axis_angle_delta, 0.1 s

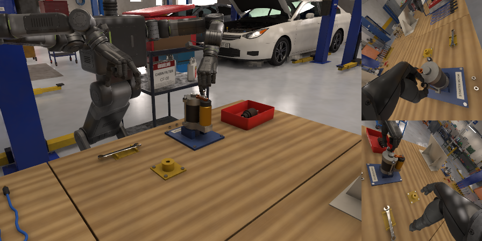R 403 -246 1082, 0 0 -100, 87 50 0, 92, tips 15 -7 124, 24 100 125, 6 100 125, -10 40 66, -22 39 59. L 470 97 996, 0 -1 -100, -44 90 -1, 10, tips 15 -29 124, 15 -65 126, 6 -42 73, -10 -41 65, -22 -39 60. Base. Camera 1147 -740 1312, -64 66 -39, 72 69 -2

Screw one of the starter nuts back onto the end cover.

right position: 0.0 0.0 0.0; thumb: 0.0 0.0 0.0; index: 0.0 0.0 0.0; middle: 0.0 0.0 0.0; ring: 0.0 0.0 0.0; little: 0.0 0.0 0.0
left position: 0.0 0.0 0.0; rotation: -0.02 0.00 1.00 17.0; gripper: 1.0; thumb: 0.0 -0.1 0.0; index: 0.0 0.0 -0.1; middle: 0.0 -0.1 0.2; ring: 0.0 0.0 0.0; little: 0.0 0.0 0.0
base: 0.0 0.0 0.0
